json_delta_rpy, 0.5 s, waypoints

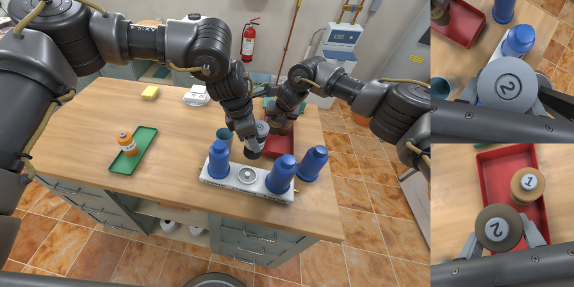R 726 -195 115, 42 -5 -90, -13 -99 -1, 53. L 498 -75 234, 5 -42 -91, -99 -13 0, 54. Base. Head 5 49. Camera 129 6 634, 65 6 -75, 9 -100 0

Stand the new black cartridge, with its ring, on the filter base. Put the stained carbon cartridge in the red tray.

{"right": {"position": {"x": -0.4, "y": 0.6, "z": 1.0}, "grip": 0.40}, "left": {"position": {"x": -0.8, "y": -0.2, "z": -97.0}, "rotation": {"roll": -0.2, "pitch": -0.1, "yaw": 0.0}, "grip": 0.40}}
